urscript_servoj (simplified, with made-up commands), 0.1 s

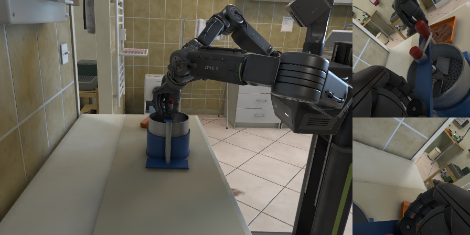R joints 134 9 -128 97 96 -77 117, 537 -59 998, 2 -1 -100, 76 -65 2, 25, tips 12 20 104, 18 59 106, 3 57 105, -11 53 102, -24 55 92. L joints 117 49 -110 99 116 -52 -15, 536 141 998, 0 -1 -100, -52 85 -1, 24, tips 16 -21 104, 18 -58 106, 3 -57 105, -11 -52 103, -24 -54 92. Torso joints 625. Base. Camera 538 997 1275, -3 -95 -32, -100 1 4
right: servoj([2.3300, 0.1545, -2.2269, 1.6922, 1.6807, -1.3456, 2.0355])
right: rq_move(176)
right: set_thumb([0.012, 0.020, 0.104])
right: set_index([0.018, 0.059, 0.106])
right: set_middle([0.003, 0.057, 0.105])
right: set_ring([-0.011, 0.053, 0.102])
right: set_little([-0.024, 0.055, 0.092])
left: servoj([2.0343, 0.8540, -1.9145, 1.7299, 2.0228, -0.9015, -0.2596])
left: rq_move(181)
left: set_thumb([0.016, -0.021, 0.104])
left: set_index([0.018, -0.058, 0.106])
left: set_middle([0.003, -0.057, 0.105])
left: set_ring([-0.011, -0.052, 0.103])
left: set_little([-0.024, -0.054, 0.092])
set_torso([0.625])
set_base([0.000, 0.000, 0.0000])

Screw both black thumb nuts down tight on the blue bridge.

right: servoj([2.3421, 0.2867, -2.2144, 1.8223, 1.5358, -1.1508, 1.7607])
right: rq_move(162)
right: set_thumb([0.012, 0.018, 0.104])
right: set_index([0.018, 0.061, 0.106])
right: set_middle([0.003, 0.061, 0.105])
right: set_ring([-0.011, 0.057, 0.102])
right: set_little([-0.024, 0.059, 0.092])
left: servoj([2.1858, 0.8261, -2.0715, 1.8679, 1.7185, -0.8277, 0.3859])
left: rq_move(167)
left: set_thumb([0.014, -0.019, 0.104])
left: set_index([0.018, -0.061, 0.106])
left: set_middle([0.003, -0.061, 0.105])
left: set_ring([-0.011, -0.056, 0.103])
left: set_little([-0.024, -0.058, 0.092])
set_base([0.000, 0.000, -0.0001])
